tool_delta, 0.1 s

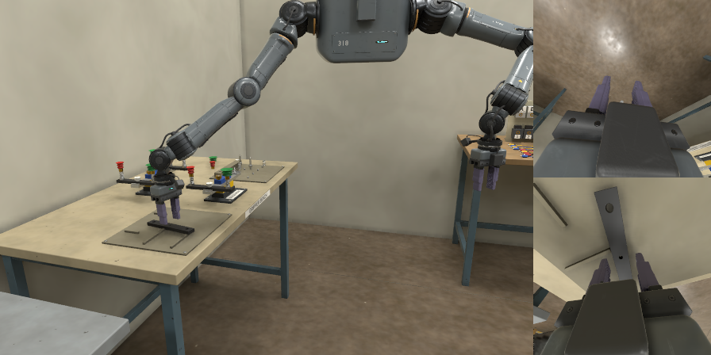R -344 501 1264, 4 100 -3, 55 0 84, 48. L 698 407 1237, 0 100 0, -98 0 -22, 41. Base. Camera 544, -1 28 96, 100 3 0

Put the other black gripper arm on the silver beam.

R500498502500500500500 L500500500 B500500500
